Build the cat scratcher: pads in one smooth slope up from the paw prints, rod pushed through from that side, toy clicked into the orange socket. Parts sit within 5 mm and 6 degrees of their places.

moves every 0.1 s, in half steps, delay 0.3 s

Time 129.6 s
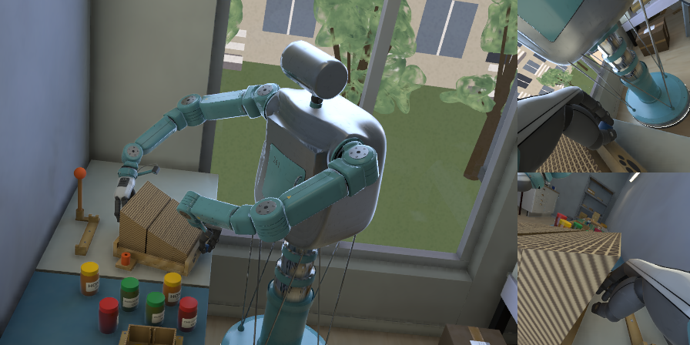C528 R429774659518594471473477407035t514521625i523572627m504569627e469706744 L499781638492600502439496421011t516468624i522450624m504434625e539711580

R462414511508520504500i499499500e495440518 L504498500t501502500i501494501m501498500
R450430515510526506500t500501500e494446510 L502484500t500502500i501495501m500497500
R444446518512532506500i500499500 L500464500t500505500i501492501m500495500
R440458518514534504500t500501500i500499500 L498448500t499509500i500483500m500492499
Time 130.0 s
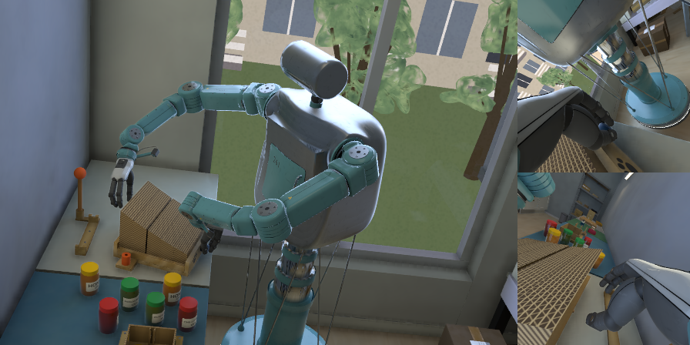C528 R423754661512596474464480409053t515512624i522581626m504579625e467693749 L500781638492600502439496421016t517470624i523446625m504432626e540711579

R440466516514532504500 L500440500i499485500m500495500
R440468516514532504500 L500448500i498489500m500498500e496470486
R438468518514534504500 L500464500t499502501m500502500e496476490
R438470518514534502500 L500482500
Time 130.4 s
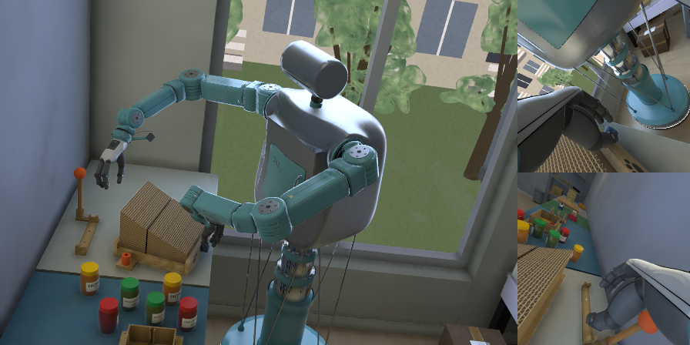C528 R412745665505598481446486417052t515513624i521580626m504580625e466684748 L500773638491600502439496421030t516476624i524435626m504426625e539707577

R438470516516532500500
R442472514516530500500 Li499500500
R448474513514528500500
R460480511510522500500
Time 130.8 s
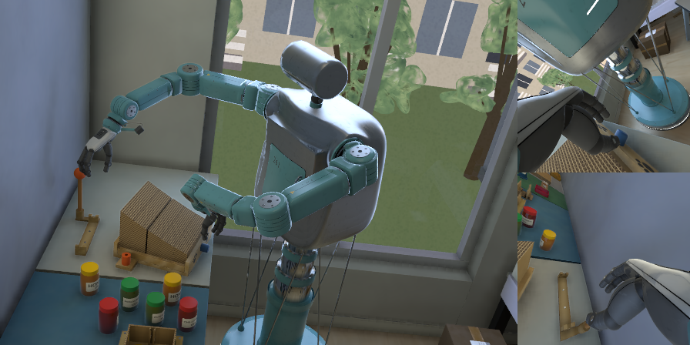C528 R399738669500600491428494431052t515513624i521580626m504580625e463679742 L500766638492600502439496421037t515480625i522427626m504427625e539704575

R472486507506514500500
R486492504502508502500
hold
R500500500500500500500
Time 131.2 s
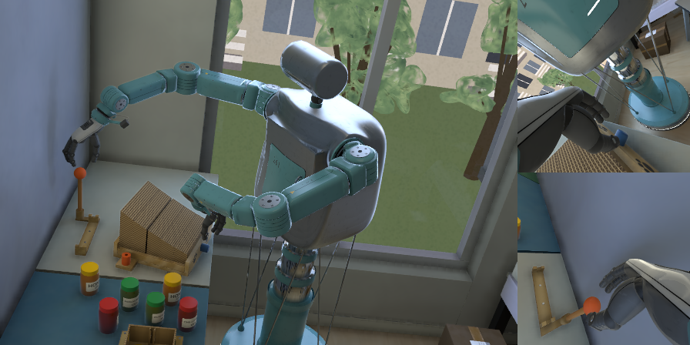C528 R389733672501600500416500446052t515513624i521580626m504580625e461676735 L500766638492600502439496421037t515480625i521427626m504427625e538704575

hold
hold
hold
hold
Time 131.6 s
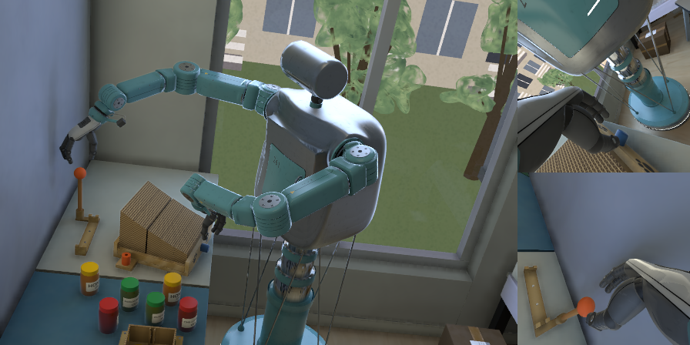C528 R388733672500600500415500447052t515513624i521580626m504580625e461676734 L500766638492600502439496421037t515480625i521427626m504427625e538704575

R500516500
R500532500
R500544500
R500546500e498512492
R500540500
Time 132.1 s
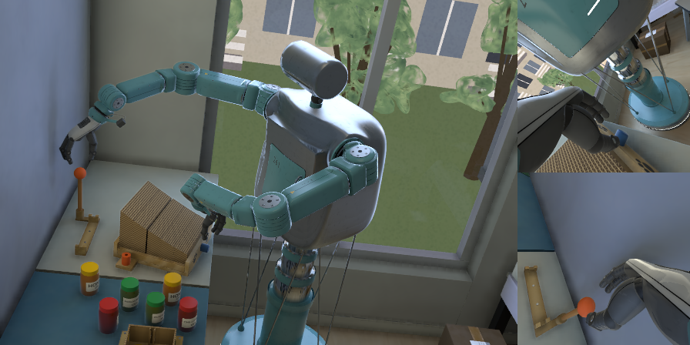C528 R388735672500600500415500447052t515513624i521580626m504580625e461677734 L500766638492600502439496421037t515480625i521427626m504427625e539704575

R500528498
R500516500
hold
hold
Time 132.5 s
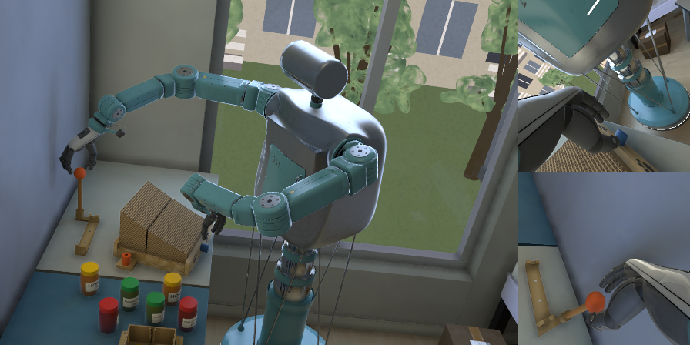C528 R388744672500600500415500447052t515513624i521580626m504580625e461680733 L500766638492600502439496421037t515480625i521427626m504427625e539704575

R500500500t500503500i500497500m500497500
Rt500505500i500495500m500495500
Ri500495500
Rt500504500i500494500m500495500
Rt500504500i500494500m500495500
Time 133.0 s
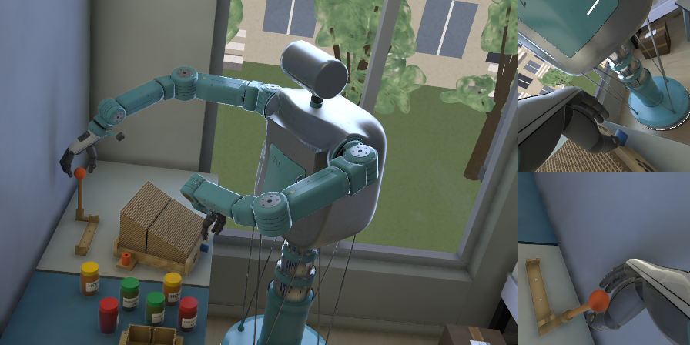C528 R388745672500600500415500447049t515515624i521579626m504578625e461680733 L500766638492600502439496421037t515480625i521427626m504427625e539704575

Ri500494500m500495500
Rt500504500i500494500m500495500
Rt500504500i500494500m500495500
Rt500499500i500499500m500495500
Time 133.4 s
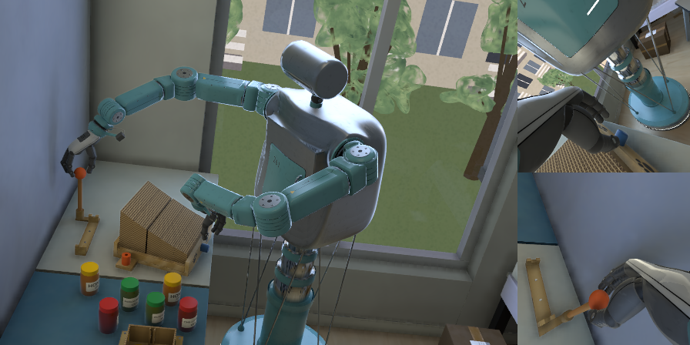C528 R388745672500600500415500447036t515520624i521571626m504571625e461680733 L500766638492600502439496421037t515480625i521427626m504427625e539704575

Rt500501500i500498499m501500500
Rt501506499i500496498m500500499
Rt501511498i499493498m500500499
Rt501511498m500498499
